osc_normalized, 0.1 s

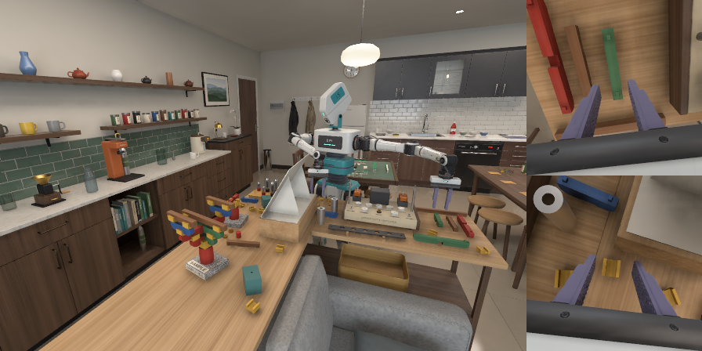R 542 147 81, 36 20 -91, 49 -87 0, 58. L 294 768 89, 0 0 -100, 33 -94 0, 44. Base. Camera 1875 955 660, -69 -67 -28, -69 72 -3

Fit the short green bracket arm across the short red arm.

[0.000, -0.001, -0.037, 0.000, 0.000, 0.000, 0.09, -0.002, -0.005, -0.039, 0.000, 0.000, 0.000, 0.32, 0.000, 0.000, 0.000]
